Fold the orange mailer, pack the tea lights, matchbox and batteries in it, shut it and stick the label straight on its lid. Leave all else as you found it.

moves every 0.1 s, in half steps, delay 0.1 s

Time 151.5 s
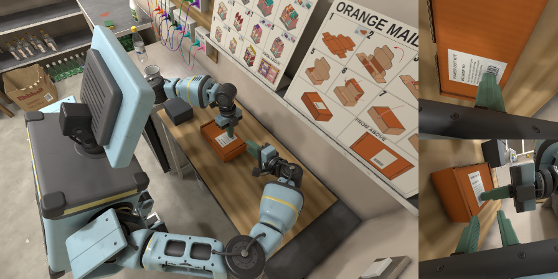C555 R538675364448534578481406528030e522644260 L523689386514597480582500558000e443648417

L499500504
L495482505500500500513
L473454509500500500500
L446434514500500500525
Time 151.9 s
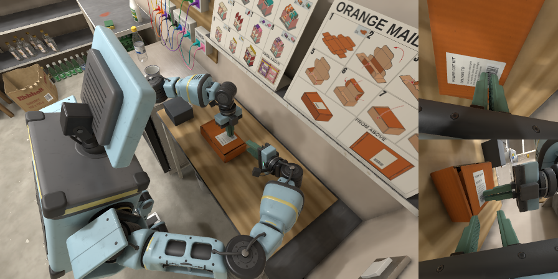C555 R539675364448534578481406528030e522644260 L522686387514597480582500558011e442647417

L426422519
Re499500498 L419418523e447460559
L442442515
L476478504
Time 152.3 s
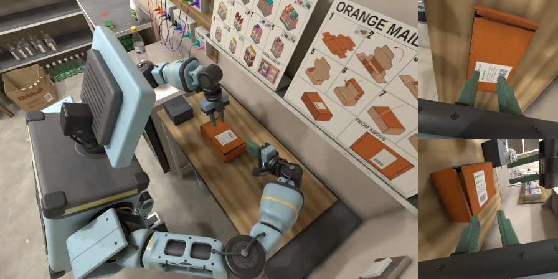C555 R538675365448534578481406528030e522644260 L507670391515597481582499558030e433640430

hold
hold
hold
hold
L498520494500500500486
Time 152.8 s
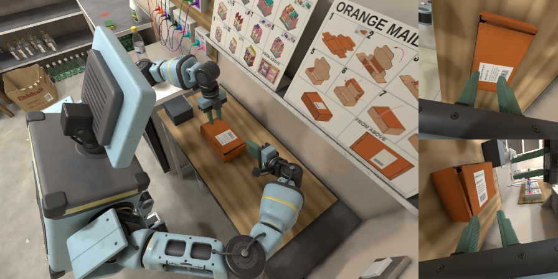C555 R538675364448534578481406528030e522644260 L506669391514597480582500558030e431638431

L497542488500502500477
L497556488
L497558490500500500484
L498554494
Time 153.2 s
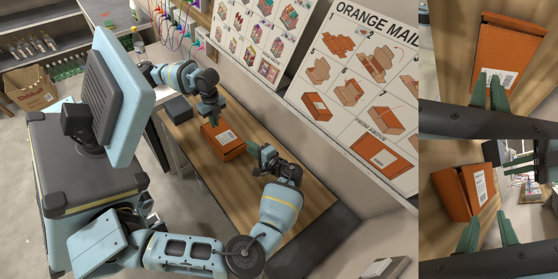C555 R538675364448534578481406528030e522644260 L505676389514597480582500557003e431643432

L500544500
L500532500
L500524500
L500518500
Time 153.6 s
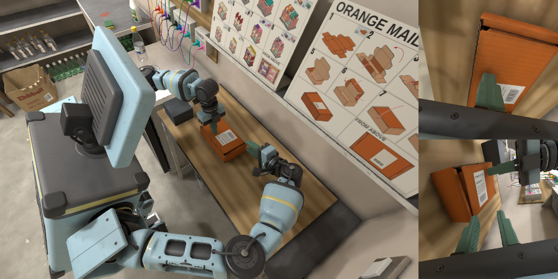C555 R538675364448534578481406528030e522644260 L505686388514597480582500557000e431649434

L500518500e497502503
L500516500
L501512502
L501510502
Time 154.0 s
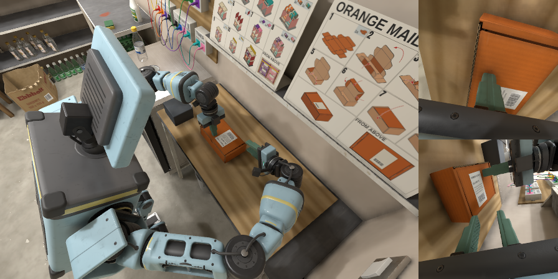C555 R538675364448534578481406528030e522644260 L505689388514597480582500557000e430649434

hold
L501504502
L501500502
L501498502
L500494500
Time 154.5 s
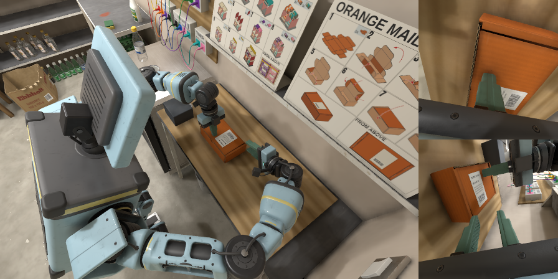C555 R538675364448534578481406528030e522644260 L505690388514597480582500557000e430650434

L502492499
L501490498
L499488498
L500486500500500500510
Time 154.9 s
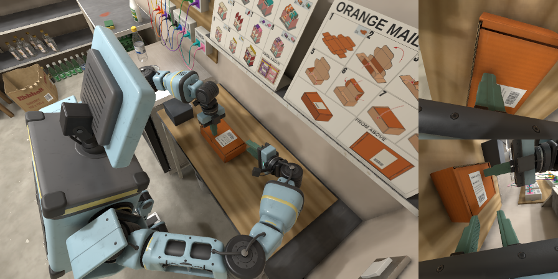C555 R538675364448534578481406528030e522644260 L505688388514597480582500557000e431649434

L500478500
L501466502500500500529
L500444508
L497424513500500500536
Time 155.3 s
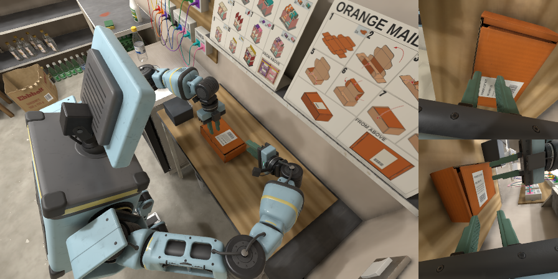C555 R538675364448534578481406528030e522644260 L505682389514597480582500557031e431646433

L498408517
L499406519e500444485
L499440511
L499482502
